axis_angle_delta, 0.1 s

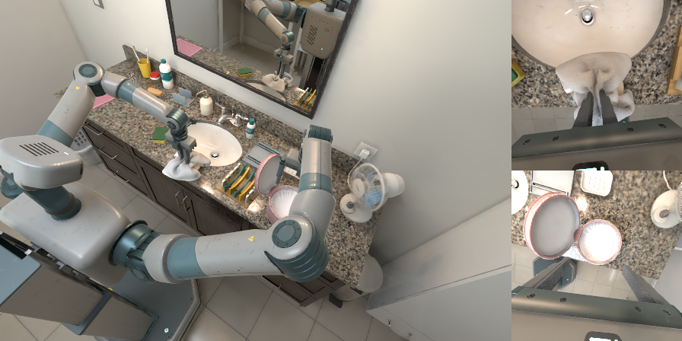R 509 -513 253, 0 0 -100, 0 -100 0, 128. L 532 22 53, 1 0 -100, 1 -100 0, 16. Base. Camera -23 -524 984, 58 19 -80, 44 -89 10

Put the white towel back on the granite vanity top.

right position: 0.1 0.0 0.0
left position: 0.1 0.0 2.1; rotation: -0.40 0.77 -0.50 0.3; gripper: 0.9
base: 0.0 0.0 0.0
